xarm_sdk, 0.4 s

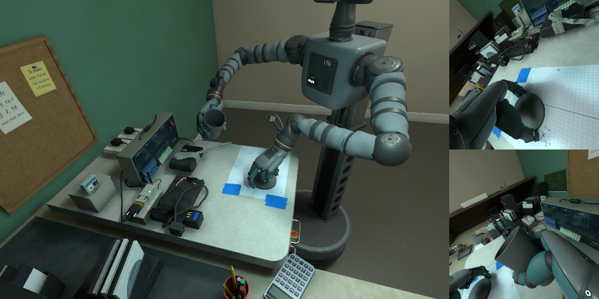R 499 -102 973, 0 84 -55, 100 0 0, 49, tips 16 13 124, 21 79 125, 4 75 125, -12 77 121, -28 85 109. L 422 101 854, 1 0 -100, -100 0 -1, 84, tips 15 5 124, 24 -94 125, 6 -94 125, -10 -40 66, -22 -39 60. Camera 774 586 1455, -32 -72 -61, -88 46 -8
right.set_servo_cartesian([499.1, -101.9, 972.7, -179.7, -56.9, 89.7])
right.set_gripper_position(435)
right.move_thumb(15.7, 13.1, 123.7)
right.move_index(21.2, 78.9, 124.8)
right.move_middle(4.2, 75.5, 125.2)
right.move_ring(-12.2, 76.6, 121.4)
right.move_little(-27.9, 84.8, 108.7)
left.set_servo_cartesian([421.7, 100.8, 853.8, -179.2, 0.1, -89.9])
left.set_gripper_position(740)
left.move_thumb(14.7, 4.8, 124.2)
left.move_index(23.7, -93.6, 125.4)
left.move_middle(6.1, -94.0, 124.9)
left.move_ring(-9.6, -40.0, 66.1)
left.move_little(-21.5, -38.7, 59.8)

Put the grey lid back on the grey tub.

right.set_servo_cartesian([499.4, -101.9, 972.7, -179.7, -56.9, 89.7])
right.set_gripper_position(299)
right.move_thumb(16.5, 43.2, 118.7)
right.move_index(21.2, 63.4, 122.9)
right.move_middle(4.5, 65.7, 122.9)
right.move_ring(-12.2, 68.9, 119.8)
right.move_little(-28.2, 83.8, 108.9)
left.set_servo_cartesian([422.2, 100.8, 853.3, -179.0, -0.1, -90.0])
left.set_gripper_position(583)
left.move_thumb(15.2, -4.3, 124.8)
left.move_index(23.7, -88.7, 125.4)
left.move_middle(6.1, -88.6, 124.9)
left.move_ring(-9.6, -40.0, 65.2)
left.move_little(-21.4, -39.1, 58.8)
